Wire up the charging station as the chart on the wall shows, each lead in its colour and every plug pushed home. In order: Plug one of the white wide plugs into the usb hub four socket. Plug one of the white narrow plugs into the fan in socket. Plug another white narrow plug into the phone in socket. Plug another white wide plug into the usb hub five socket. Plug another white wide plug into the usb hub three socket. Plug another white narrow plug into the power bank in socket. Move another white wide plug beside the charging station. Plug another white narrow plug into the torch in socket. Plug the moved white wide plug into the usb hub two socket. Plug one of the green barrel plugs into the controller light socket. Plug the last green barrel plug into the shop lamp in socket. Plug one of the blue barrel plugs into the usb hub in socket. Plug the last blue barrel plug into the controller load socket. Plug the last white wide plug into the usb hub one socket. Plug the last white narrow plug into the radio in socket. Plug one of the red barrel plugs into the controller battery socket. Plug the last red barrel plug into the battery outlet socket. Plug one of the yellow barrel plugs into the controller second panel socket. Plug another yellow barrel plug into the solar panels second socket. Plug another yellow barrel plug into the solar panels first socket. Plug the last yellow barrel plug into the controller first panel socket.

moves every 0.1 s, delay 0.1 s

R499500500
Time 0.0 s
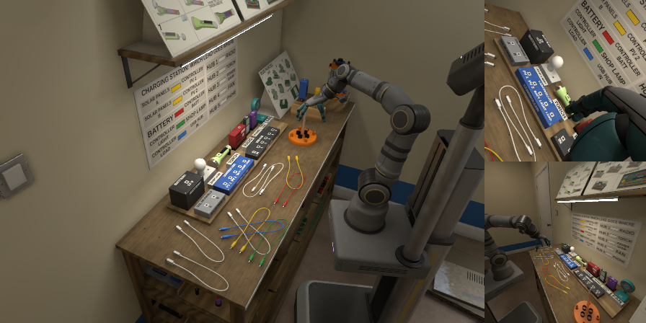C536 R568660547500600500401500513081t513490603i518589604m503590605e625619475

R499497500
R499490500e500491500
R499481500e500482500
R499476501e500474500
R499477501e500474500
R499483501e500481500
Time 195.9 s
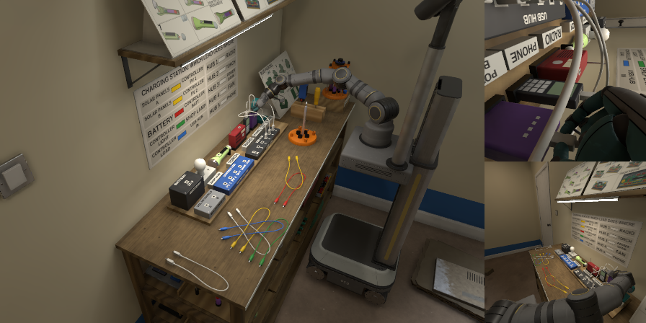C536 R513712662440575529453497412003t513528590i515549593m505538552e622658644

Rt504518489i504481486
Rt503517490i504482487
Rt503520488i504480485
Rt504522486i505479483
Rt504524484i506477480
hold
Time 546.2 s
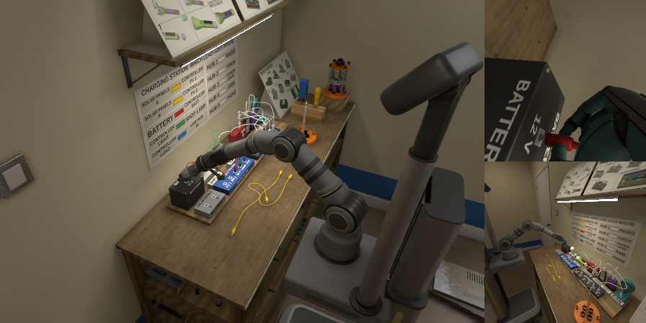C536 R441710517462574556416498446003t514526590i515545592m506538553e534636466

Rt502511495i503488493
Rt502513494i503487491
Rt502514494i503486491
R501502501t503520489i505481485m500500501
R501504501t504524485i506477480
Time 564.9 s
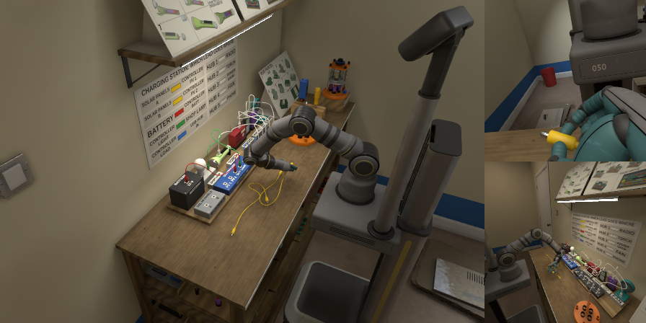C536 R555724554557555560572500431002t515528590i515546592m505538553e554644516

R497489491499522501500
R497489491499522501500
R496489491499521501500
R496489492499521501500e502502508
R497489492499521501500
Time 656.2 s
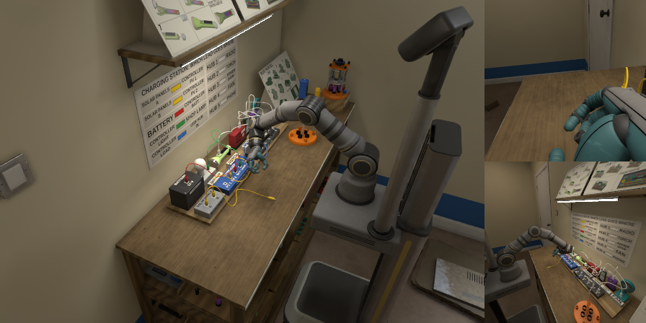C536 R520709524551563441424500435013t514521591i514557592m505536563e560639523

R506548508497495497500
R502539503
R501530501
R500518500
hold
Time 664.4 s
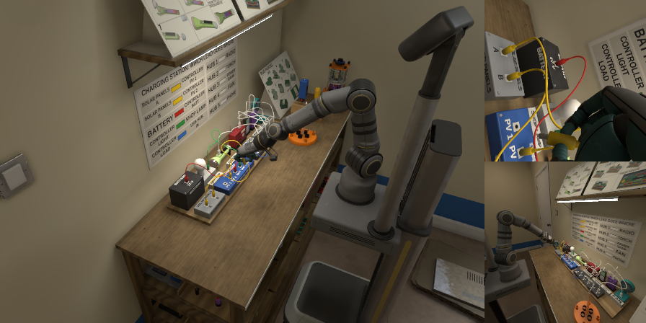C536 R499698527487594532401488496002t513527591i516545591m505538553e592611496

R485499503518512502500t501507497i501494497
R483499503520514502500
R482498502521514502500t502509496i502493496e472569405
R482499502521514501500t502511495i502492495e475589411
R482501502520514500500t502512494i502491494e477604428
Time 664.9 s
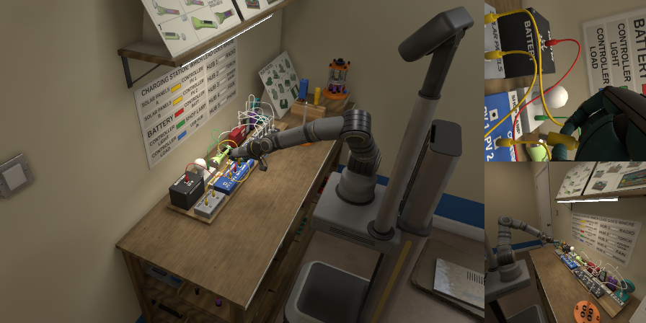C536 R494698529493583556402485510002t513527591i516545591m505538553e582625465

R482504503520515499500t502513493i499490494e479612448
R481510504520515498500t503513493i499489494
R480524506518514498500
R480538508515511498500t504511495i501491495
R483546509t503507497i501494497
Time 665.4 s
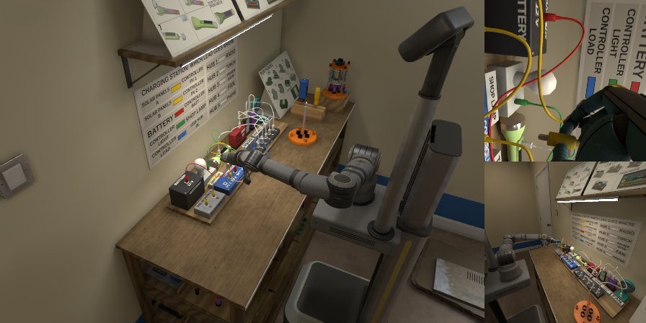C536 R486699530508564577405482525002t513528591i516545591m505538553e572668445

R487544508i501495498
R492535507i501494497
R494525504500500500500t501509495i501493496
R497514503t501507497i501495497
hold
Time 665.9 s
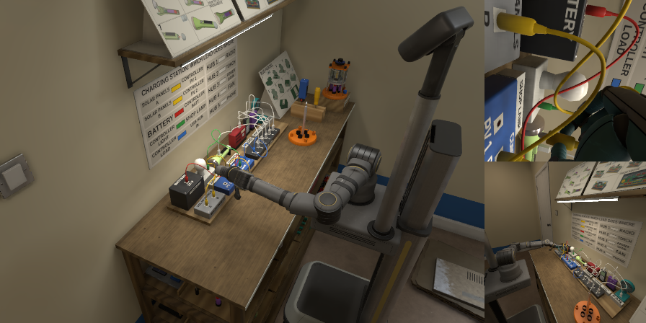C536 R481715533513557581406481529002t514527591i516546591m505538553e567686449

hold
hold
hold
hold
R501509498498500498500
R501518497497499497500e500503501
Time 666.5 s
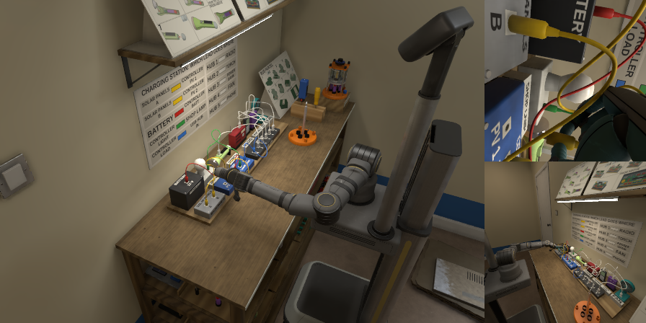C536 R481717533514557581406481529003t514527591i516546591m505538553e567687450

R501520497497499497500e499505502
R500516500498500498500e500506502
Re499504502
hold
hold
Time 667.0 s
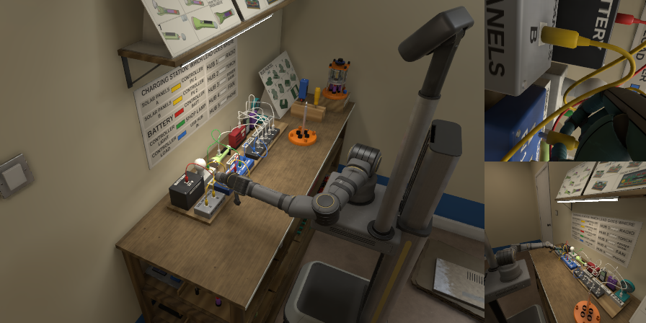C536 R481723532515559579406484530003t514527591i516546591m505538553e567689451

hold
R501502502500500499500
R500503503
R500504504
R499503504
R499503503
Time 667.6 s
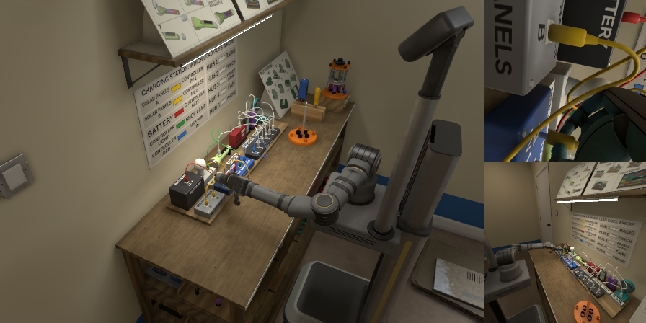C536 R481724533516559579406485530003t514527591i516546591m505538553e566689451

R499502503
R500502503
R501502502
R501503501
R501503500i501494497
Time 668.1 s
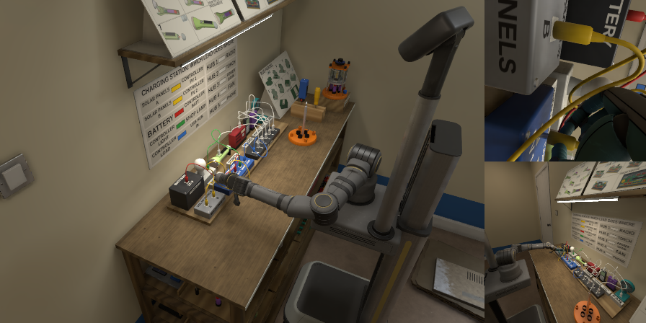C536 R481725534516559579406485530002t514527591i516546591m505538553e566689452

R500503500t501509496i501492496
Rt502510495i502491495
Rt502511495i502490495
R501502501t502512494i502489494
Rt503513493i503488493
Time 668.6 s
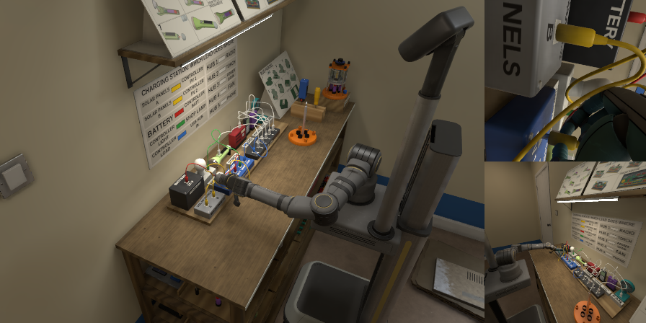C536 R480726533516559579406485530002t513527591i516546591m505538553e566690452

hold
hold
hold
R500503501t503515492i503486491
R501504501t505522486i505481485
R501505501t505524484i505479483
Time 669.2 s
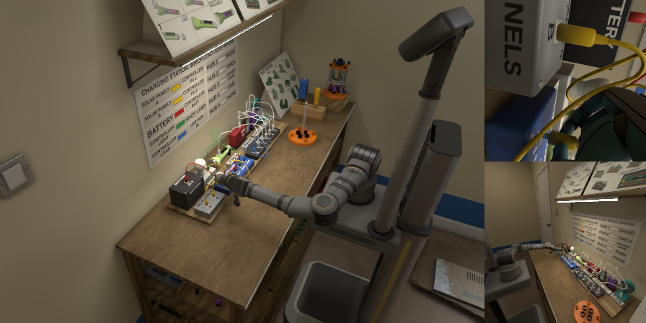C536 R481726533516559579406485530002t513528590i516546591m505538553e566690451

R501506501
R501507500
R501507500
hold
hold
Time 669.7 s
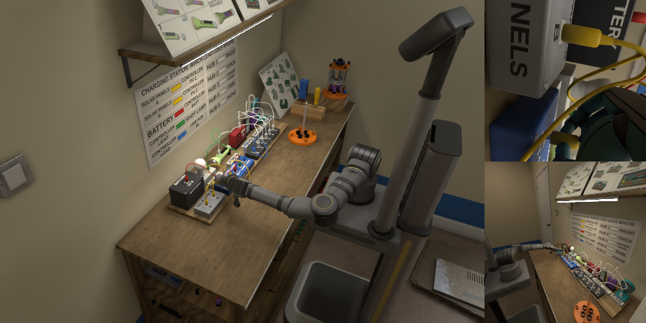C536 R480727533515559579406485530000t511530590i516546591m505538553e566691452

hold
hold
R502506500
R503508500
R503509500
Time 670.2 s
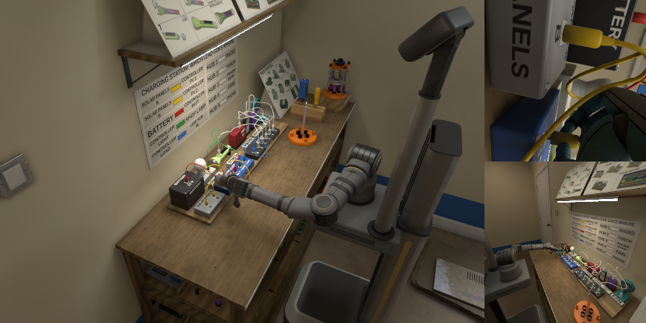C536 R480727533515559579406485530000t511530590i516546591m505538553e566691452

R503510500500500499500
hold
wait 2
R502504500
R501502500
R501500501
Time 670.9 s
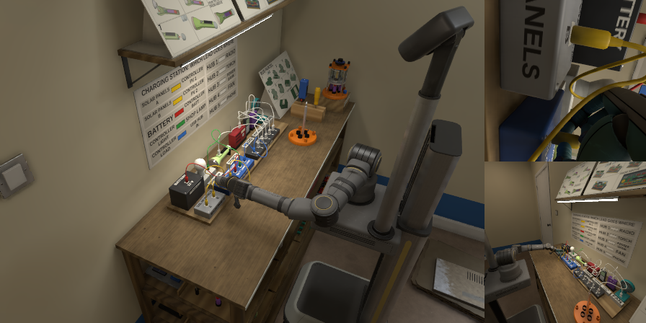C536 R481728533515559579406485530000t511530589i516547591m505538553e567692452

R501499501
R501498500
R501498500
hold
hold
R501500500
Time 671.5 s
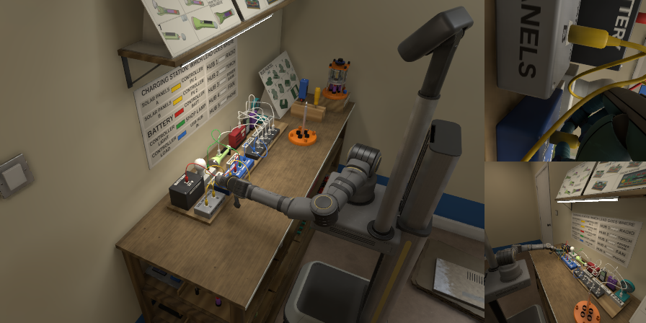C536 R481728533516559579406485530000t512530590i516546591m505538553e566691452

R501502500
R501504500
R501506500
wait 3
R501503500t503512494i502487493
R501502500t501500500i500499500
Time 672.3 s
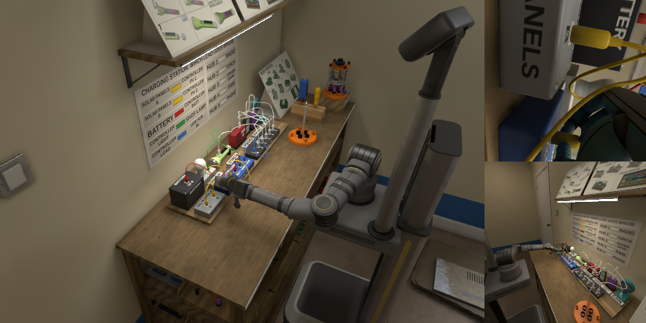C536 R481728533515559579406485530000t511530590i516546591m505538553e566692452

Rt500499500i500501500
R501501501t500498500
R500497498t501498499i500501499
R499491495t501497500i500501500
R498479490499499499500t502492500i499509499m500499503
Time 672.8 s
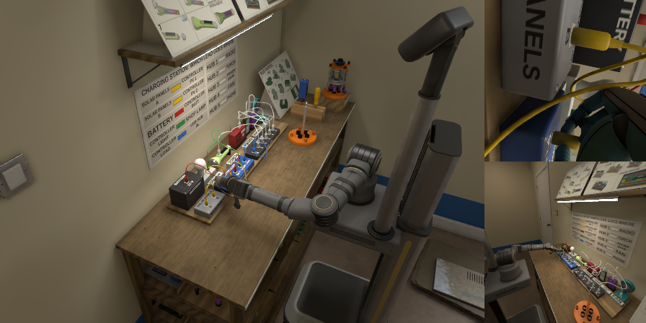C536 R481728533516559579406485530004t511527590i516549592m505538553e567691452

R498467487498499499500t502493501i498510499m500499506e501479493
R498453488495499497500t502496501i499507500m500498506e499464493
R498443490492500496500m500500505
R500437493488500495500t501501500m500500504
R503437495486500495500i500499500
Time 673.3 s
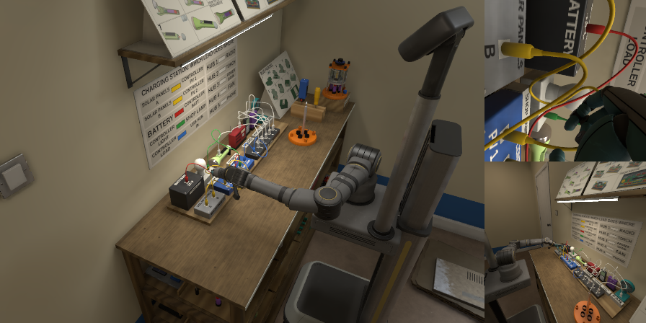C536 R480712527517564575405490530014t513521591i514558591m505536560e567680449

R509444495483500497500m500500502
R514454493480500500500e509444506
R520468491478501503500
R523479490478501505500
R525487489478501506500
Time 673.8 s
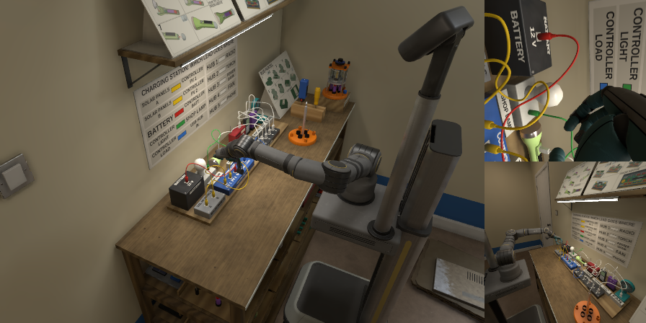C536 R485692524518581556405499531013t514521590i514557591m505536562e568655451

R525490489479501506500
R526491489479502507500
R526492489479502507500
R526492490478502507500e527467510
R525492490478501507500e526470512
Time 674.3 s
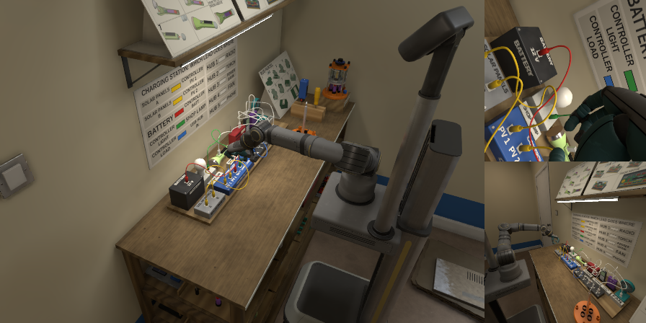C536 R495688517509595528405499533013t514522590i514557591m505536562e579638453

R524492490479501506500e526472513
R523493491481501506500e525475513
R519494492484501505500
R515496494487501504500
R509497497491501502500
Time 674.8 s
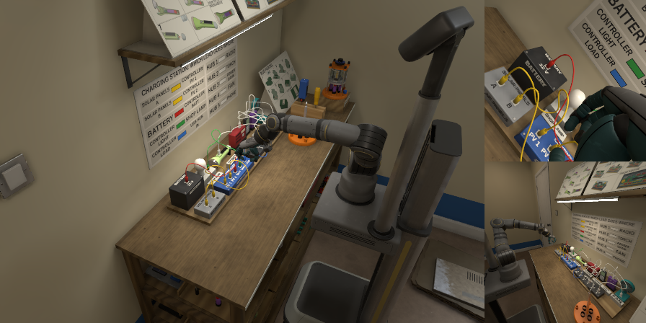C536 R504685512500600501406499534013t514522590i514557591m505536562e590627458

R505499499
hold
hold
hold
R507497509500503500500t500497500i500503500
R515494518500506500500t499491500i499509500
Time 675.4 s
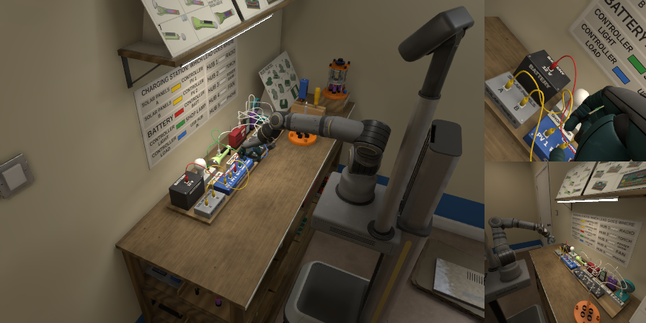C536 R506685511499600495406500535013t514521590i514557591m505536562e593624459

R526491530501510500500t499487502i498514502
R534489538501513500500t499484508i499517508
R539487543501515499500t499484512i499517513
R541487545501516499500t500482511i500514511
R541486546501516499500t501486506i500509505
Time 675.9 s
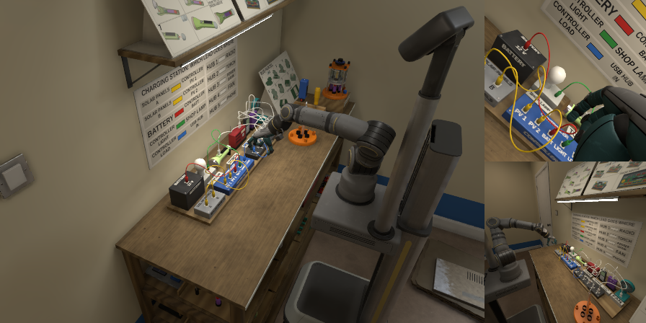C536 R518681524498600496413500549044t513502600i512580603m505536562e595625458

R540487547501517499500t501492501i501506500
R539488548501517499500t500496499
R537489549501517499500
R535491551501517499500
R533493553501517499500
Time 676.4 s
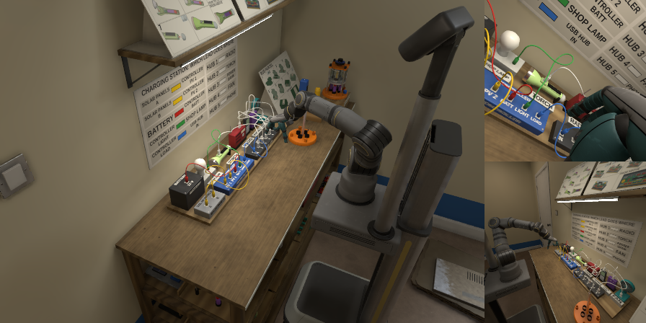C536 R535676544498600498427500569060t513490603i513588604m505536562e592625458

R531494554501517498500
R529495555501517499500
R528496555501517499500
R527497555501517499500
R524497550501515499500
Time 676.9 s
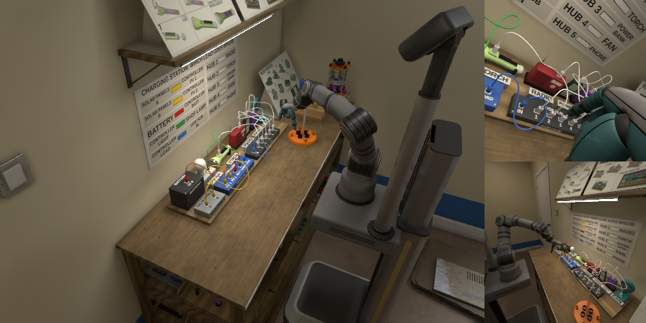C536 R548674566499600499446500584060t513490603i513589604m505536562e585621469

R520497543501513499500
R515497532501510499500
R511498523501507499500
R507499514
R503500507500502500500
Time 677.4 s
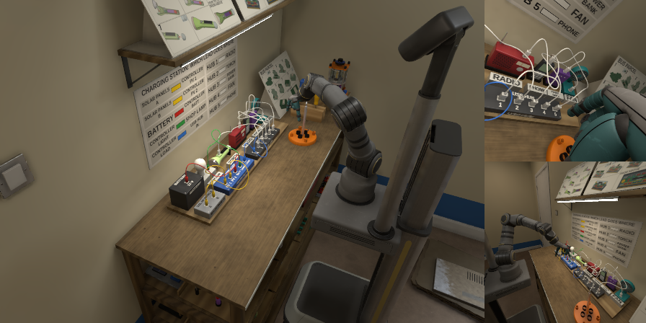C536 R556673581500600500461500592060t513490603i513589604m505536562e580618481

hold
hold
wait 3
R499501500
hold
hold
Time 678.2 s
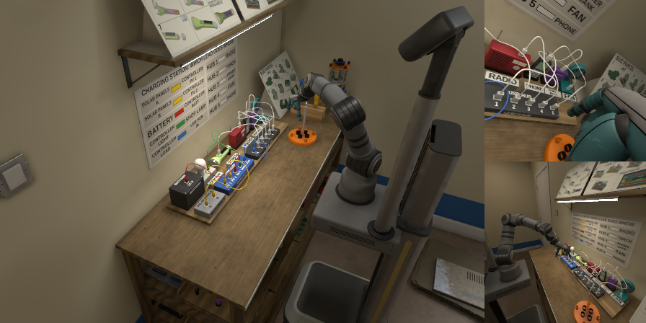C536 R556673582500600500462500592060t513490603i513589604m505536562e580618482

hold
hold
hold
hold
hold
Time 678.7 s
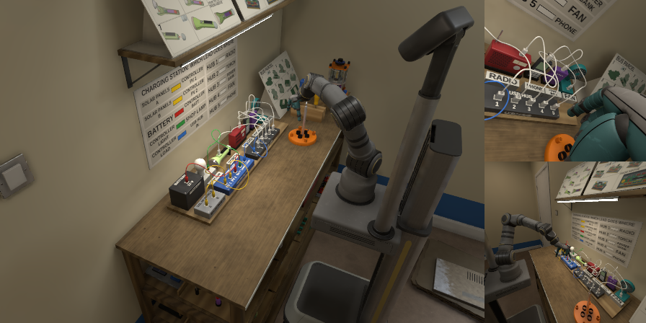C536 R556673582500600500462500592060t513490603i513589604m505536562e580618482

hold
hold
hold
hold
hold
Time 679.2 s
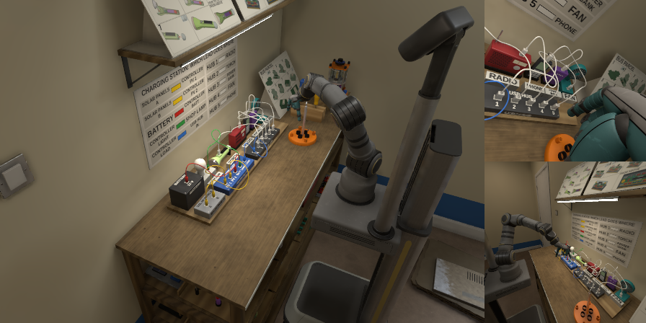C536 R556673582500600500462500592060t513490603i513589604m505536562e580618482

done
